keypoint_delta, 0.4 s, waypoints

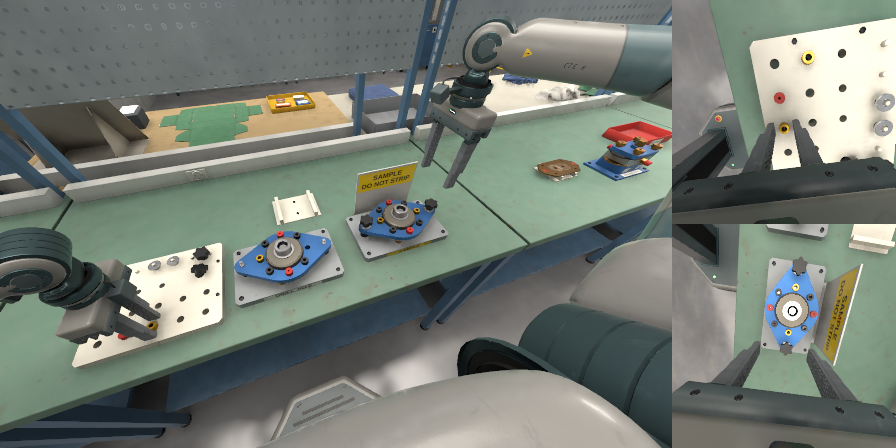R 260 335 483, 0 100 0, -32 0 95, 84. L -408 514 165, 0 100 0, -33 0 94, 32. Base. Camera 529, 0 74 67, 100 0 0

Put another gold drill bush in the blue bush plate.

R500500500 L500500500510500470489500531 B500500500
